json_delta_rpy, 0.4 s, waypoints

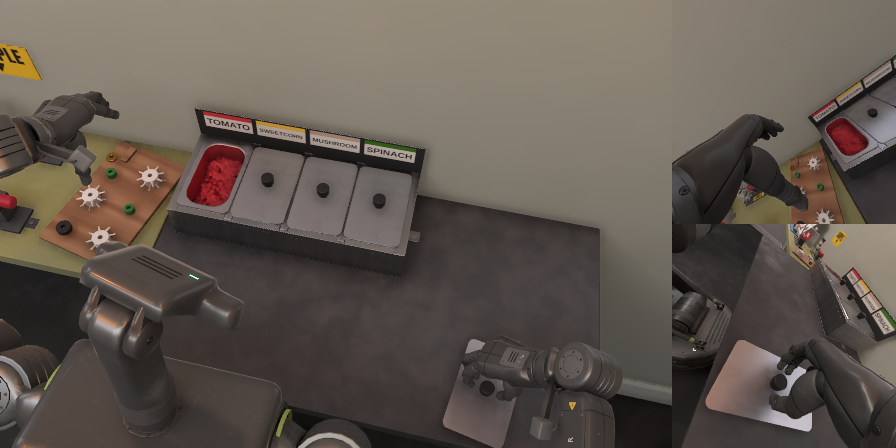R 291 -442 29, 0 0 -100, 35 94 0, 37, tips 15 20 125, 24 73 126, 6 73 125, -10 40 66, -22 39 60. L 432 247 313, 26 0 -97, -97 0 -26, 96, tips 15 12 123, 21 -106 124, 4 -106 125, -13 -107 122, -28 -104 102. Base. Camera -113 -264 1077, 53 12 -84, 23 -97 1

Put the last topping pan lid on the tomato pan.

{"right": {"position": {"x": -0.3, "y": -0.4, "z": 0.0}, "rotation": {"roll": -0.2, "pitch": -0.5, "yaw": 0.5}, "grip": 0.22, "thumb": {"thumb_x": 0.1, "thumb_y": 8.9, "thumb_z": 0.0}, "index": {"index_x": 0.0, "index_y": -10.2, "index_z": 0.1}, "middle": {"middle_x": 0.0, "middle_y": -8.5, "middle_z": 0.0}, "ring": {"ring_x": 0.0, "ring_y": 0.0, "ring_z": -0.5}, "little": {"little_x": 0.2, "little_y": 0.0, "little_z": 0.1}}, "left": {"position": {"x": 0.3, "y": 0.2, "z": -0.2}}, "base": {"forward": 0.0, "left": -0.5, "turn_left": 0.0}}
